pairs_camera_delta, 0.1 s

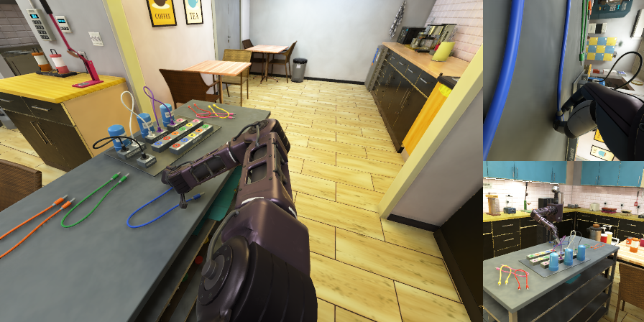R -236 70 730, 15 9 98, -98 -12 16, 4, tips 13 28 104, 13 52 104, 6 37 58, -9 35 51, -18 34 46. Base. Head -78 37. Camera 507, 0 -80 -60

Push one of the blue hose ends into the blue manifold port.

position x=+0 y=-5 z=-4 grip=-3 thumb thumb_x=+2 thumb_y=+10 thumb_z=-3 index index_x=+2 index_y=-10 index_z=-3 middle middle_x=+0 middle_y=+0 middle_z=-2 ring ring_x=+0 ring_y=+1 ring_z=-2 little little_x=+0 little_y=+0 little_z=-2 | base forward=+0 left=+0 turn_left=+0.0
